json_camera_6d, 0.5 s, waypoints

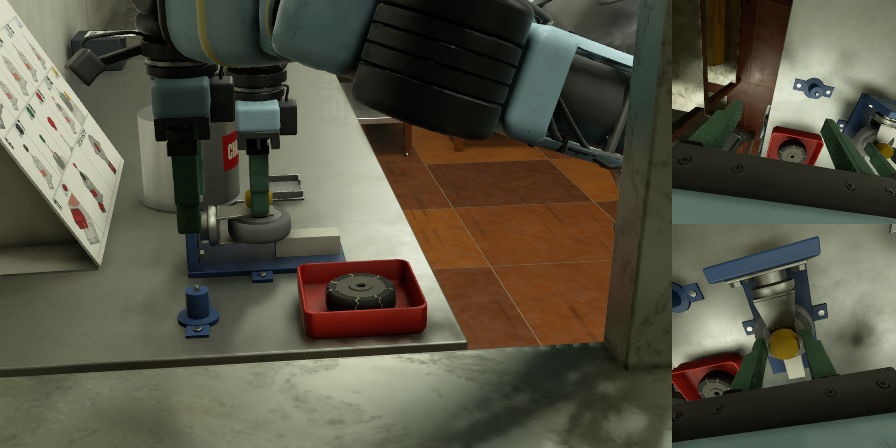R -90 -32 1108, 0 93 36, -10 -36 93, 41. L -135 -22 879, 1 93 36, -11 -35 93, 92. Camera 451, -1 -93 -36
{"right": {"position": [-0.090, -0.032, 1.108], "rotation": [-0.995, 0.037, -0.096, -0.103, -0.355, 0.929], "gripper": 0.041}, "left": {"position": [-0.135, -0.022, 0.879], "rotation": [-0.994, 0.050, -0.094, -0.106, -0.354, 0.929], "gripper": 0.092}}

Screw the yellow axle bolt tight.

{"right": {"position": [-0.090, -0.032, 1.107], "rotation": [-0.995, 0.036, -0.097, -0.104, -0.355, 0.929], "gripper": 0.001}, "left": {"position": [-0.135, -0.022, 0.879], "rotation": [-0.994, 0.050, -0.094, -0.106, -0.355, 0.929], "gripper": 0.092}}
